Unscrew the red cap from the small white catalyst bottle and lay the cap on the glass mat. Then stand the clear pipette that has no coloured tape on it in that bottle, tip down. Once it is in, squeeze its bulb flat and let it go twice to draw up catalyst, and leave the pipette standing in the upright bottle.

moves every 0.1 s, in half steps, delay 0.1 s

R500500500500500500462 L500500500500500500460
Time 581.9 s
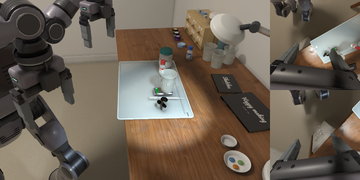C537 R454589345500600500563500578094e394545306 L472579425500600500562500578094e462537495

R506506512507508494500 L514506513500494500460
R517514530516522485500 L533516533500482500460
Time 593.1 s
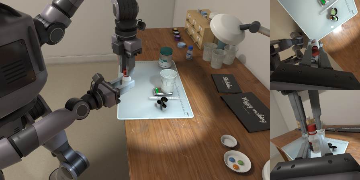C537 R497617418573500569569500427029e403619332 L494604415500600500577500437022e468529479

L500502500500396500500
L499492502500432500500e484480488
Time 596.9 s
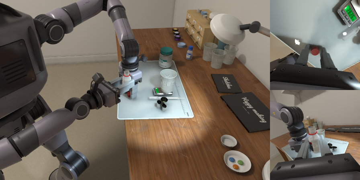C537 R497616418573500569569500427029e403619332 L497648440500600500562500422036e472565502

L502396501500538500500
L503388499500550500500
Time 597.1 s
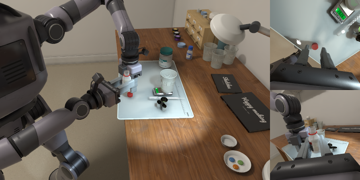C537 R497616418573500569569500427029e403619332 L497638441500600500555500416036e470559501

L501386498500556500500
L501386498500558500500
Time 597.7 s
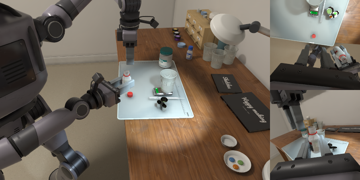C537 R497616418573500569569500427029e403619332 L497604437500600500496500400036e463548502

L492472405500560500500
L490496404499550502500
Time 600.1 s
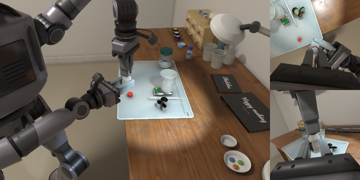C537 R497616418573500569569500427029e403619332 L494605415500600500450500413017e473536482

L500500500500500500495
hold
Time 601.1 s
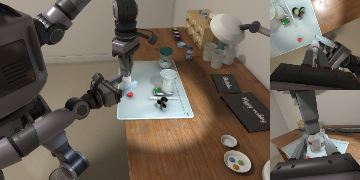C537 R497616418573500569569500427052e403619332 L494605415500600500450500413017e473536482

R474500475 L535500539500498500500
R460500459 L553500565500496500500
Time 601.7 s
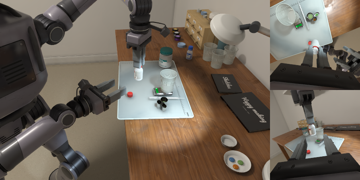C537 R487617408573500569569501427052e394626323 L506605432500600499453499412017e470547495

R488500488 L555502604502494501500
L557500604
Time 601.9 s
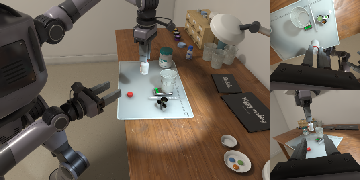C537 R483617405573500569569500427052e391628320 L512605443500600499455499411017e469554500

L557500604503496499500
L556500606503494499500
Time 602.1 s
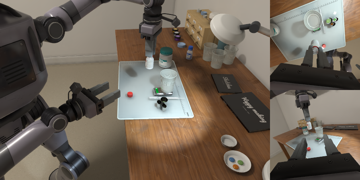C537 R483616405573500569569500427052e391628319 L518605453499600499457499410017e467559504

L556500606503494499500
R500500500 L555508603503494499500
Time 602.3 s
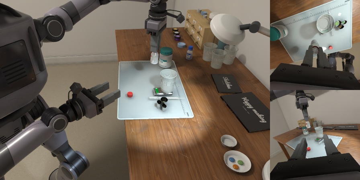C537 R483616405573500569569500427052e391628319 L524606464500600499458499409017e466560505

L551528597503492499500
L540558574501492498500
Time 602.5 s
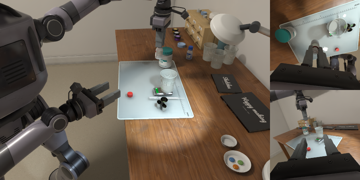C537 R483616405573500569569500427052e391628319 L530606474499600499460499408017e466561506

L523588544501494498500
L511600519501496498500
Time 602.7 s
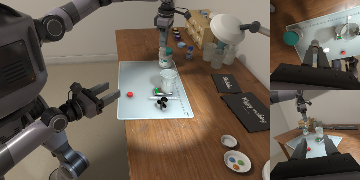C537 R483616405573500569569500427052e391628319 L534612483499600499463499407017e466563506

L502596505502496501500
L499578502
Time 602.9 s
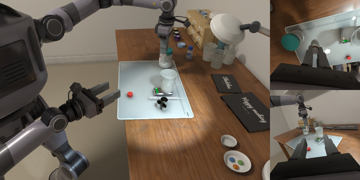C537 R483616405573500569569500427052e391628319 L535622485500600500465500407017e467565506

L499554502501498498500
L500532500
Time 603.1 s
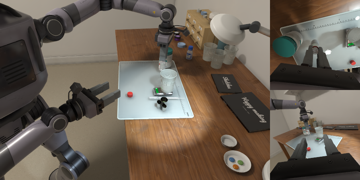C537 R483616405573500569569500427052e391628319 L535631485499600500466500406017e467567506

hold
hold
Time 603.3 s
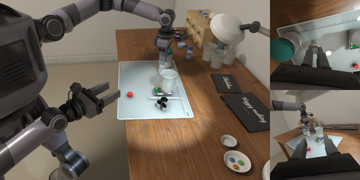C537 R483616405573500569569500427052e391628319 L535635485500600500466500406017e468567506

L500502500499500502513
hold
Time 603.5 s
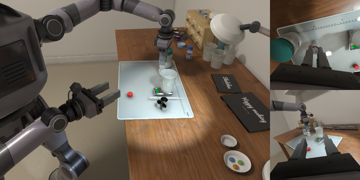C537 R483616405573500569569500427052e391628319 L535635485500600500466500406017e468567506

hold
hold
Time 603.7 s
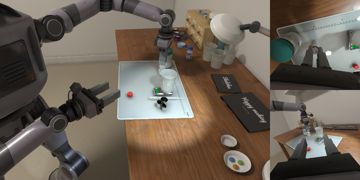C537 R483616405573500569569500427052e391628319 L536635485500600500466500406017e468568506

hold
hold
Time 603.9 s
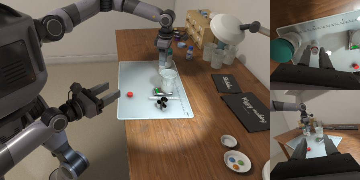C537 R483616405573500569569500427052e391628319 L535635485500600500466500406030e468568506

L500494500501502498492
L500472500501510498500
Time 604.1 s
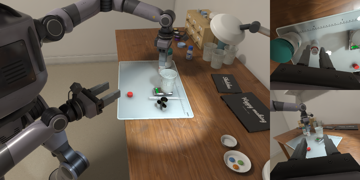C537 R483616405573500569569500427052e391628319 L535635485500600500466500406030e468568506

L500446500501522498500
L501432498499546497500
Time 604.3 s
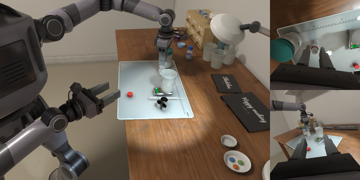C537 R483616405573500569569500427052e391628319 L535633485500600500464500407030e467567506

L499434493500570496500
L494450480503582495500
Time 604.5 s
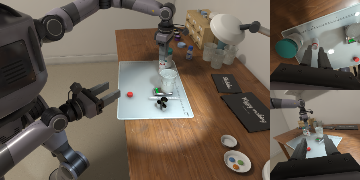C537 R483616405573500569569500427052e391628319 L535626485501600500450501413022e466564506

L486468465503584493500
L477486449505584494500
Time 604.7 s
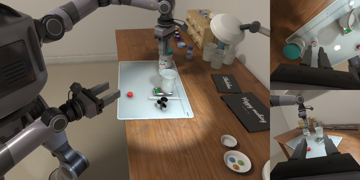C537 R483616405573500569569500427052e391628319 L535620483504600500427503431022e465562507

L473496441505582494500
L471500435507582494500
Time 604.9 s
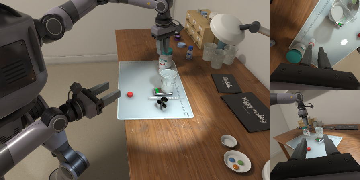C537 R483616405573500569569500427052e391628319 L533618478507600501410507456022e463560507

L472500434507584494500
L470500433509584495500
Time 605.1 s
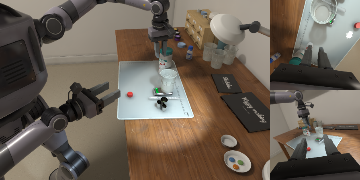C537 R483616405573500569569500427052e391628319 L530619472510600501402510484022e462560508

L472502434510582494500
L471502435510582494500e512520497
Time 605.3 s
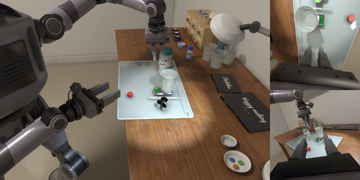C537 R483616405573500569569500427052e391628319 L526618465512599501402512515022e463560508

L469502434512582494500
L471500435513582495500
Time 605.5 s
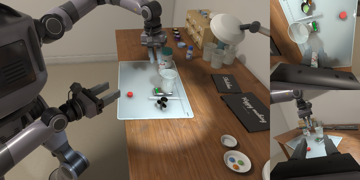C537 R483616405573500569569500427052e391628319 L523619458515599501411513543022e464562508

L472502434513582495500
L473504436515582496500
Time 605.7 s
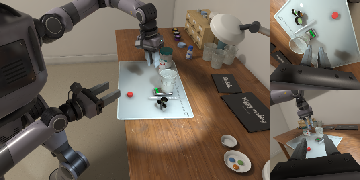C537 R483616405573500569569500427052e391627319 L520619451518598501428512568022e466565507

L474508439516580494500
L480518444516576494500
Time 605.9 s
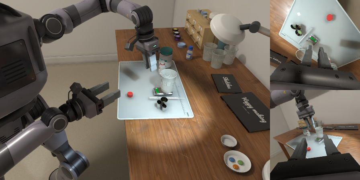C537 R483616405573500569569500427052e391627319 L517619445520598501451509587022e469571505

L487534452515566496500
L499562464510540498500
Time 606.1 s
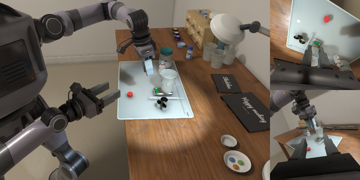C537 R483616405573500569569500427052e391627319 L515620439523597501477504597022e473580502

L510586478
L516586490500502500500
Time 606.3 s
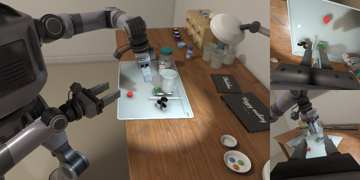C537 R483616405573500569569500427052e391627319 L515626435524597501494500600022e475587499

L513566495
L508536497
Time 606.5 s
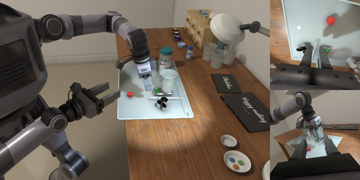C537 R483616405573500569569500427052e391628319 L517636433524597501495500600022e476591498

L503512499
hold
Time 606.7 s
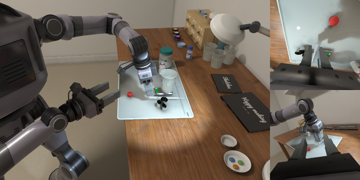C537 R483616405573500569569500427052e391627319 L518640433524597501495500600022e475592498

hold
L503516508500502500500
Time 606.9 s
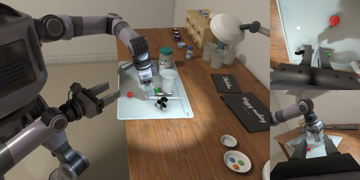C537 R483616405573500569569500427052e391627319 L518640433524597501495500600022e475592498

L505532513
L506536512500502500500
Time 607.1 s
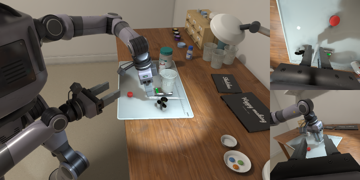C537 R483616405573500569569500427052e391627319 L518641433524597501496500600022e475592499

L506530505
L506526501
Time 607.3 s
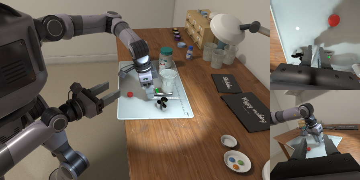C537 R483616405573500569569500427052e391627319 L518645435524597501496500600022e474591499

L504526500
L503516499
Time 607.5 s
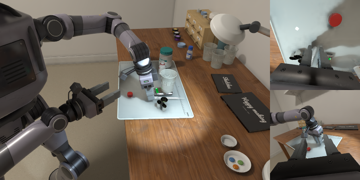C537 R483616405573500569569500427052e391627319 L519648435524597501496500600022e474592499

L502510501
hold
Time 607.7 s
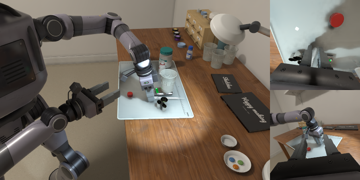C537 R483616405573500569569500427052e391627319 L519649435524597501496500600022e474592499

hold
L502504501
L502500501500500500490
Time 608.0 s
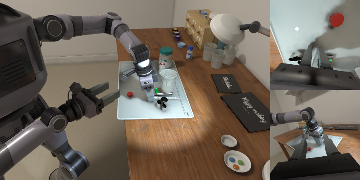C537 R483616405573500569569500427052e391627319 L519649435524597500497500600022e474592499

hold
hold
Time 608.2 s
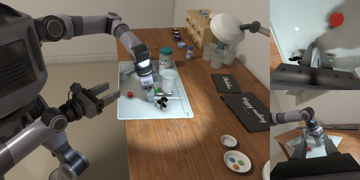C537 R483617405573500569569500427052e391628319 L520649435524597500497500600022e474592499

hold
L500494500
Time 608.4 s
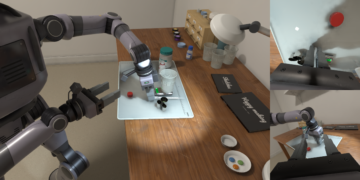C537 R483616405573500569569500427052e391628319 L520649435524597500497500600012e474592499

L501464498
L502430496500498500500
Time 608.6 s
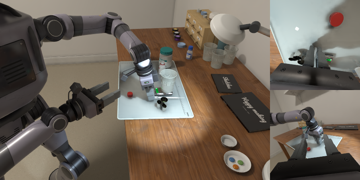C537 R483616405573500569569500427052e391627319 L520648435524597501497500600012e474592499

L503404488493492506500
L504394482483484512500
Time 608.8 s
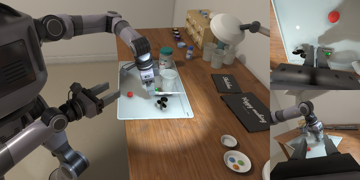C537 R483616405573500569569500427052e391627319 L520639434524597500496501600012e475591499

L505394485476476518500
L504404491474472518500
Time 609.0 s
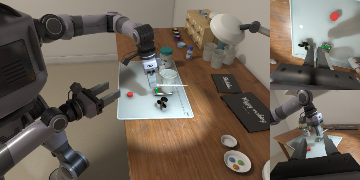C537 R483616405573500569569500427052e391627319 L520628433519598494489508599012e476590498

L504428500470468521500
L502448510467466527500
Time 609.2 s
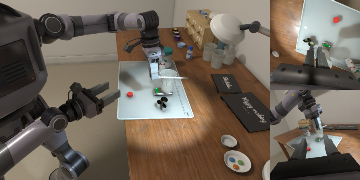C537 R483616405573500569569500427052e391627319 L520618432513598486478516596012e477590497

L502460519465466528500
L504462520466466526500e454380545
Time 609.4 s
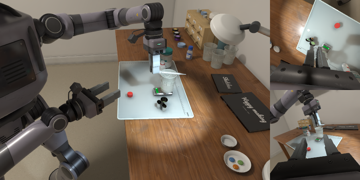C537 R483616405573500569569500427052e391627319 L520613433505597475464525590012e476587499

L506460525467464524500e447374537
L511458532466462526500
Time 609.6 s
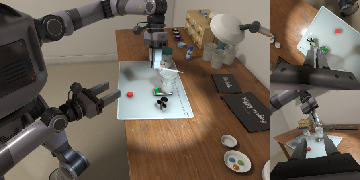C537 R483616405573500569569500427052e391628319 L521610435500593464451531581012e471575504

L514458540464462525500
L516462541463464527500
